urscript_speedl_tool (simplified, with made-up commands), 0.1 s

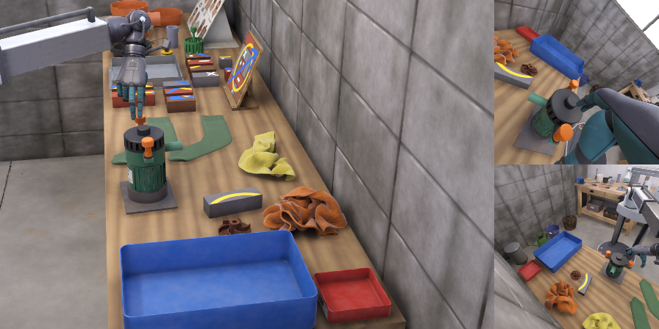R -288 749 1783, 0 100 0, -1 0 -100, 93, tips 15 -10 122, 24 103 119, 6 102 123, -8 31 79, -18 32 70. Base. Camera 990, 1 46 89, 100 -1 0

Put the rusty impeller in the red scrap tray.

speedl(in_tool([0.013, 0.013, -0.007, -0.01, 0.01, -0.09]), a=5)
rq_move(0)
set_thumb([-0.001, 0.023, 0.000])
set_index([-0.001, -0.024, 0.006])
set_middle([0.001, -0.028, 0.000])
set_ring([0.000, 0.000, 0.000])
set_little([0.000, 0.000, 0.000])
set_base([0.000, 0.000, 0.00])
